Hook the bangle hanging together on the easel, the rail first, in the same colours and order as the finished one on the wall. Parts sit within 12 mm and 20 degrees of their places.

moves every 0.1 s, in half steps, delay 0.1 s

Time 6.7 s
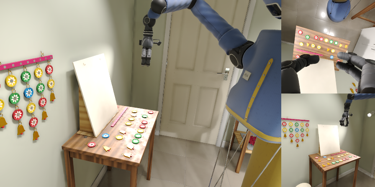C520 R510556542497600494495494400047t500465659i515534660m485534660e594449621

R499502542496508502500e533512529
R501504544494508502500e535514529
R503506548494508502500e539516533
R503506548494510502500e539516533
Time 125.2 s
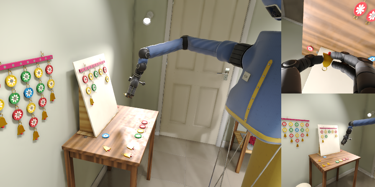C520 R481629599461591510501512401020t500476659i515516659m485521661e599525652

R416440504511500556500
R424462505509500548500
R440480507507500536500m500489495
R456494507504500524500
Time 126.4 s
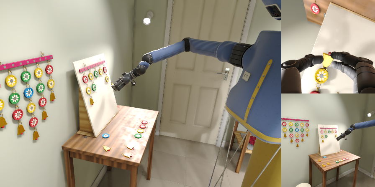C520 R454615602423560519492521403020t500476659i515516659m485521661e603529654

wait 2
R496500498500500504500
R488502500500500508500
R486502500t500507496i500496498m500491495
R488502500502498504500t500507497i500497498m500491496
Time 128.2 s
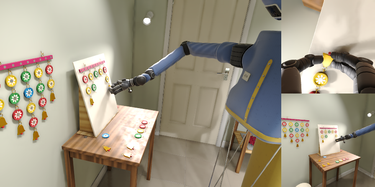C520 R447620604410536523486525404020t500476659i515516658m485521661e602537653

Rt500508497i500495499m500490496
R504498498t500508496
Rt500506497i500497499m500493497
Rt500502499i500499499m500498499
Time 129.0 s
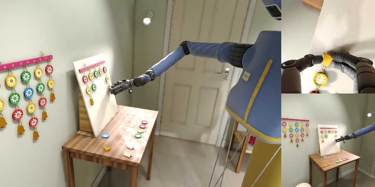C520 R447620604409535523486524404023t500474659i515517659m485522661e602536653

R526490492t500500499m500503499
R538488487500500498500t500492501i500513501m500509499
R550490477500498494500t500491501i500512501m500509500
R559494461500498484500t500493501
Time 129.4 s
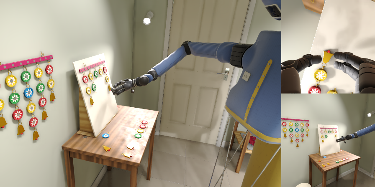C520 R453619602410537522486525404037t500469660i515528660m485529660e605536655

R565502445500498474500t500497499
R561508435501496468500t500500499
R557514433501496466500t500500499e468480489
R555516433499496464500e450478483
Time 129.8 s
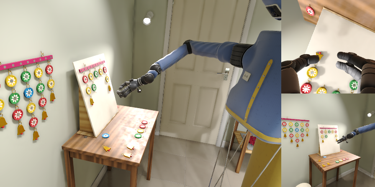C520 R466621590417552520493527404047t500464659i515534660m485534661e608534656

R557522425499494462500e431472471
R559528419499494458500
R558530411499494454500
R562538403499494450500
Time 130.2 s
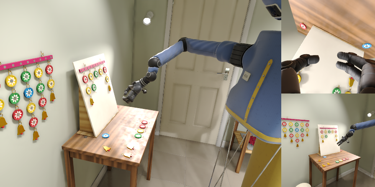C520 R478627573432572515505525403047t500464659i515534660m485534661e595529651

R562546399499492450500e385476430
R558548397497492450500
R556552397495490450500
R554558397495490450500
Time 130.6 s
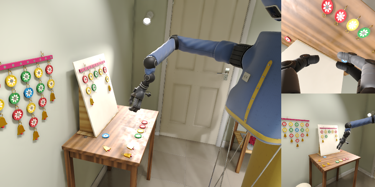C520 R491638552459591509519519404047t500464659i515534660m485534661e573525637

R550566403493488452500e413514424
R542568409493490456500
R537566423493492464500
R529562441494494474500
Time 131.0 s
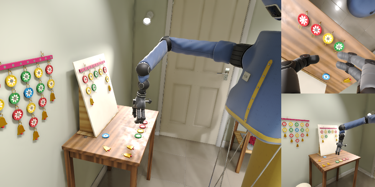C520 R501653532490599503531506405047t500464659i515534660m485534661e554527621

R521550462496496484500
R514542476498498492500
R508528486
R504518494
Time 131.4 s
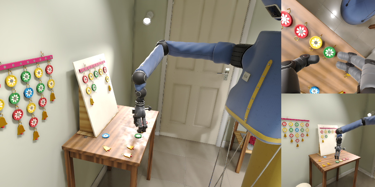C520 R505664525500600501534500406047t500464659i515534660m485534661e547535613

R502508496
R502504498
Re500498500
hold
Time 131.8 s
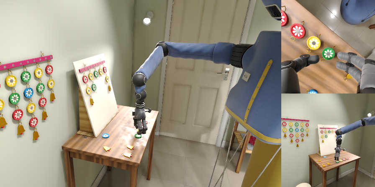C520 R505666525500600500534500406047t500464659i515534660m485534661e547537613

hold
hold
R502498498
R500506498
R500518498
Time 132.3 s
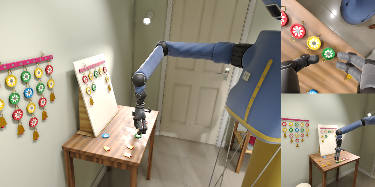C520 R505666525500600500534500406047t500464659i515534660m485534661e546536612

R500528496
R502534496
R502530498
R502524500
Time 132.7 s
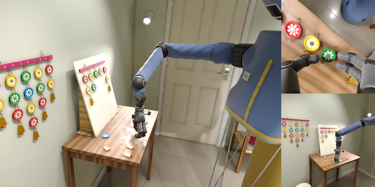C520 R505672524500600500534500406047t500464659i515534660m485534661e546539611

R502514498
R502506498
R500500498
hold
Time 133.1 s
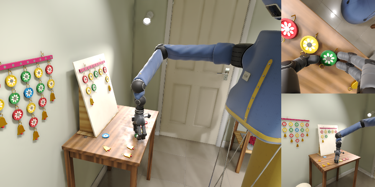C520 R505676524500600500534500406047t500464659i515534660m485534661e546542611

hold
Rt500503500i500496500m500497500
Rt500504500i500495500m500496500
Ri500495500m500494500
Ri500499500m500499500
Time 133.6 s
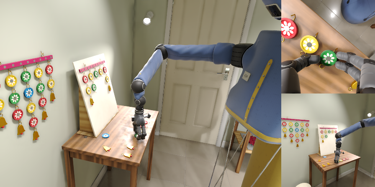C520 R505677524500600500534500406042t500467659i515531660m485531661e546542611

Rt500506498i500496498m500496498
Rt500512495i500492496m500492496
Rt500513494i500490496m500490495
hold
Rt500513495i500489496m500490496
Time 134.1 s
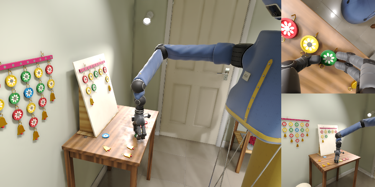C520 R505676525500600500534500406039t500469658i515530660m485530660e546542611

Ri500490496
Rt500512495
R502498500i500490497
R502486500m500491497
R502470500t500511496i500491497
R498444506500500502500e508468514
R494420514500500506500e516452524
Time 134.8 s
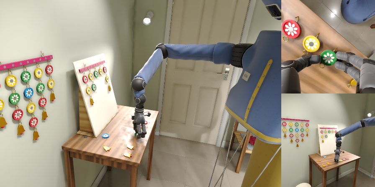C520 R504670525499600500534500406039t500469659i515530660m485530660e547538612

R486396526502500512500t500510496m500492497
R479382538504500518500i500492497
R473384549506500524500
R467388555509500528500t500509496m500493497e549448547
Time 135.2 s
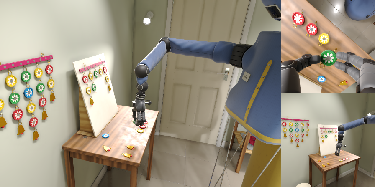C520 R500650532489599502533506406039t500469659i515530660m485530660e552529619

R459390561509502530500e551450545
R455394565509502530500e557462549
R451400569509500532500e563474551
R447404571511500532500e563478549
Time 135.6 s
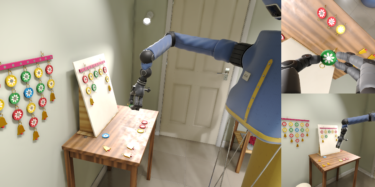C520 R491627546468594507530518406039t500469659i515530660m485530660e564519629

R441408573511500534500e563490547
R437412573509500534500e563500545
R431420575509500536500e563504543
R425428575509500536500
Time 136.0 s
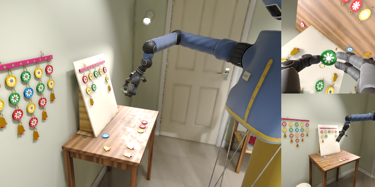C520 R477608562446583513525530408039t500469659i515530660m485530660e577515639

R415436574509500536500
R409446572509500534500
R411464560507500530500
R419480546506500524500e518516510
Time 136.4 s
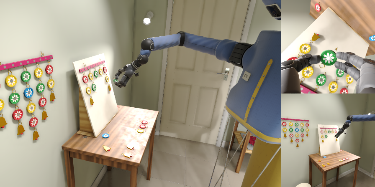C520 R458596579429568518516541410039t500469659i515530660m485530660e587518646

R435492529504500516500
R452496517502500510500
R472500507
R486502502
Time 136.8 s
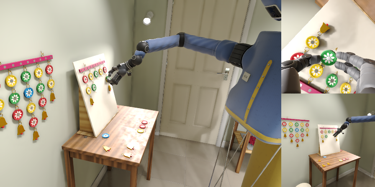C520 R445595586423561520512545411039t500469659i515530660m485530660e587519646

R494500498
R498498496
hold
hold
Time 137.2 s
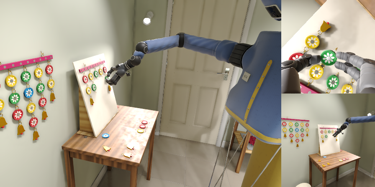C520 R444595586423560520512545411039t500469659i515530660m485530660e587520646

hold
hold
R494500498500500502500
R488502498502502502500
R486504500
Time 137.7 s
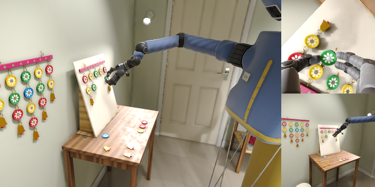C520 R442596586422560520511545411039t500469659i515530660m485530660e586520645

R486502500m500494498
R490500502
R494500500500500502500
R496502498500500506500
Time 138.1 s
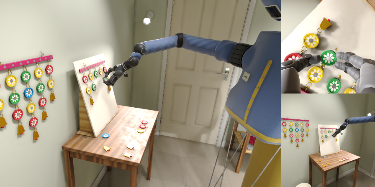C520 R439597587422559521511545412039t500469659i515530660m485530660e584521644

R496502498502500510500
R496504500504500514500
R496506500504500518500
R498508498504498522500e518520514
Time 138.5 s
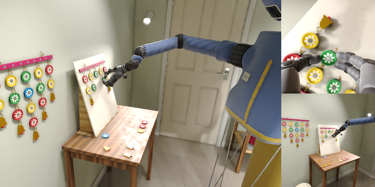C520 R438598587418553522507548413039t500469659i515530660m485530660e585523645

R500506498504498524500
R502506498504500520500
R502506498504500514500
R502500498502498508500
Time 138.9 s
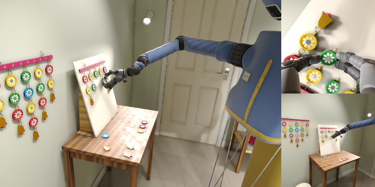C520 R437600587412540524500551414039t500469659i515530660m485530660e588526647

hold
R504496498500500502500
hold
hold
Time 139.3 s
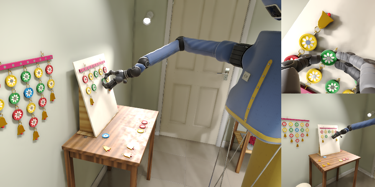C520 R437600587411538524499552415039t500469659i515530660m485530660e588527647

R502498498t500507497i500494498m500495499
Rt500502499i500498499m500498500
R504498498t500499500i500501500m500501500
R506496496t500498500i500502500m500502500
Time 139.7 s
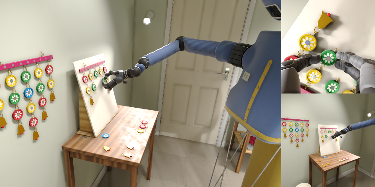C520 R437601587411538524499552415039t500469659i515530660m485530660e588528647

R514492494t500496500i500504500m500504500
R526490492t500496500
R540490489498500498500i500502500
R552492487496500496500
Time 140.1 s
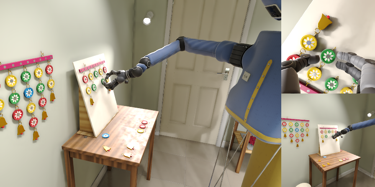C520 R440600586411538524499552415046t500465659i515534660m485533660e590528648

R566500485490502488500e526492514
R578514483482506478500
R592530480473508468500
R602544480469512461500
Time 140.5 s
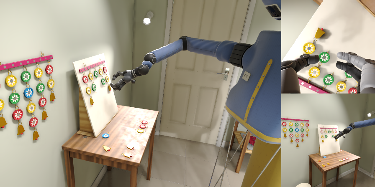C520 R455602583416549521502543410047t500464659i515534660m485534661e596527651

R606554484469514457500e500488502
R604562484469516455500e500486498
R602570484471518453500
R600574484473518452500
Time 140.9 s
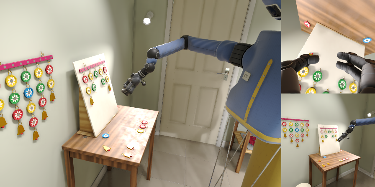C520 R477615579436575513502519402047t500464659i515534660m485534661e598525652

R596580484473520452500
R592584484475520452500
R586588484477520452500e480508490
R582590486479520454500
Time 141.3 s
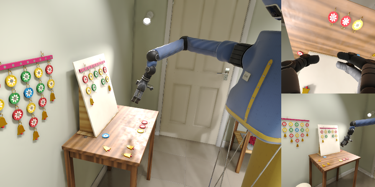C520 R498634576464593504492501400047t500464659i515534660m485534661e597527651

R574588489483518458500
R566588489487516462500
R550578491489514470500
R536566493494510480500
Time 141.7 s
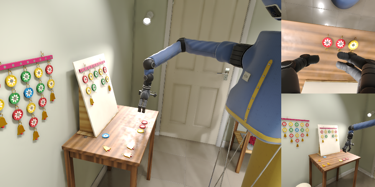C520 R513654573492600495478494403047t500464659i515534660m485534661e592530649

R524550496496504490500e486512492
R516538496e494510496
R508522496
R506514498
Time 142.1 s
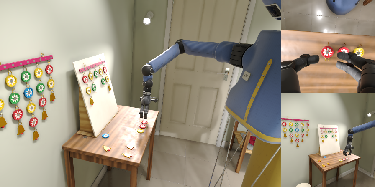C520 R518664573498600493474493404047t500464659i515534660m485534661e589533647

R502506500
hold
R502498498
hold
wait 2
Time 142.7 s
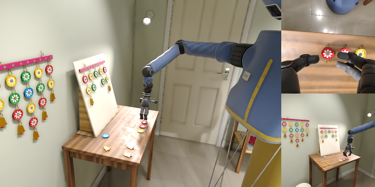C520 R518666573498600493475492404047t500464659i515534660m485534661e589535647

R500506498
R500518498
R502528500
R502534498
R502532498
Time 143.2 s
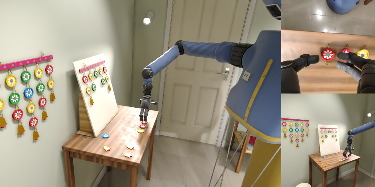C520 R518670573498600493475493404047t500464659i515534660m485534661e588536646

R502524498
R502514498
R502506498
hold
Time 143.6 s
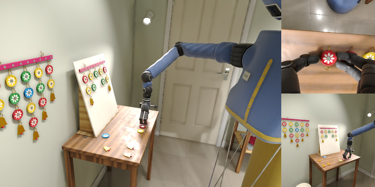C520 R518676573498600493475493404047t500464659i515534660m485534661e586539645

hold
Rt500503501i500496500m500497500
R502500498500500500500t500504501i500495500m500496500
Ri500495500m500495500
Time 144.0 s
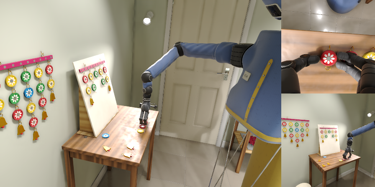C520 R518676573498600493474493404045t500466658i515532660m485533660e586539645

Rt500502500i500499500m500499500
Rt500504499i500498499m500498499
Ri500497499
Rt500504499
Rm500498499
hold
R502498498
hold
R502496498i500497499
R502494498m500497499
R502490498t500505499i500496499
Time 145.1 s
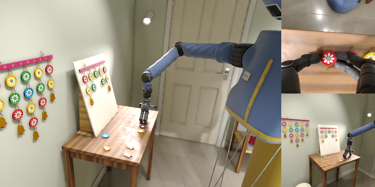C520 R518676573498600493474493404041t500468658i515531660m485531660e586539645

R502480498e502490502
R502464498t500506498i500495498m500495498e506486504
R496438494e508480506
R488416490e504470504
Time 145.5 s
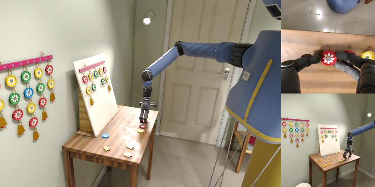C520 R518673573498600493475493404040t500468658i515531661m485531660e587537646

R478398484502500502500t500507498i500493497m500494498
R464388479504500508500
R449386469504500516500t500508497i500492497m500493497
R437388463506500524500t500509497
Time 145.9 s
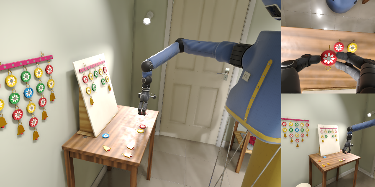C520 R512653570495600494475493404040t500468658i515531660m485531660e587530647

R425396457509500532500m500492497e476466484
R415406454511500536500e472468483
R407416452511500540500t500510496i500491496m500491497e462476475
R401428452511500542500e459486473
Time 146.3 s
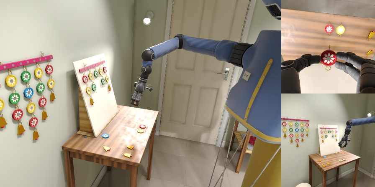C520 R496631562473596499476493403040t500469659i515531660m485531660e583523643

R393436452511500546500e457488471
R391448454511500546500t500511495i500489495m500490496
R385458458511500546500
R383468464511500546500e455518469
